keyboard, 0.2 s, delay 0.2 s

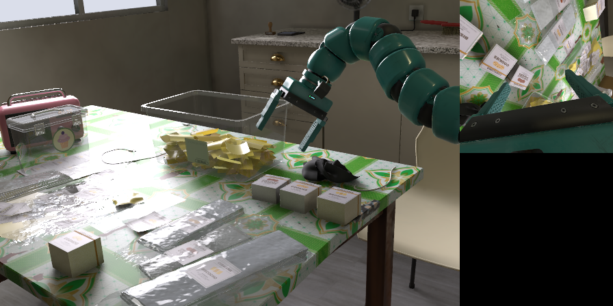R 100 349 1142, -55 83 -8, -80 -55 -25, 110. Camera 1266, -2 32 95, 100 6 0

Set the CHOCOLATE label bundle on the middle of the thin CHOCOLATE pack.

> d1 f11 w3 i7 q5 l2
